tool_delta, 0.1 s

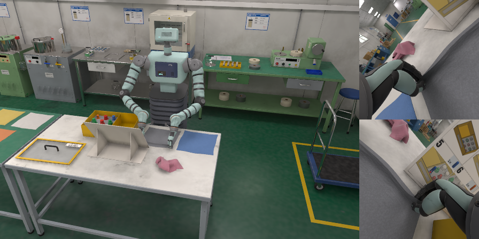R -288 1221 1759, 0 100 -1, -24 -1 -97, 12, tips 14 31 101, 17 52 103, 3 58 103. L -61 1221 1706, 0 100 0, 24 0 97, 6, tips 14 -35 99, 17 -50 102, 4 -58 103. Base. Camera 1232, 0 50 87, 100 -1 0

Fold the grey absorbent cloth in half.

R501498502500500500488t501513495i500490497m500492499 L499502502500500500502t499517505i501490503m500498502 B500500500
